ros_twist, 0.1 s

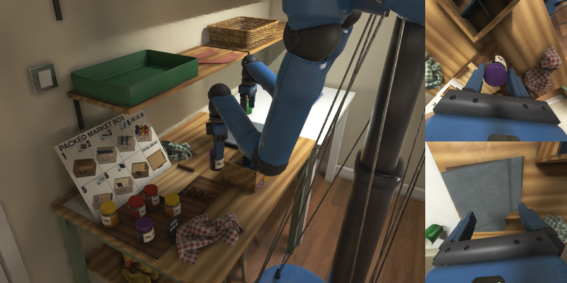R 459 -457 177, 0 0 -100, 0 100 0, 94. L 403 -22 185, 0 0 -100, -56 83 0, 49. Base. Camera -58 943 815, 39 -78 -48, -89 -45 0

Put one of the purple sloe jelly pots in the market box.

right_twist: {linear: {x: 0.000, y: 0.000, z: 0.000}, angular: {x: 0.00, y: 0.00, z: 0.00}}
right_gripper: {position: 0.094}
left_twist: {linear: {x: -0.062, y: -0.175, z: 0.005}, angular: {x: 0.00, y: 0.04, z: 0.09}}
left_gripper: {position: 0.039}
cmd_vel: {linear: {x: 0.000, y: 0.000}, angular: {z: 0.00}}
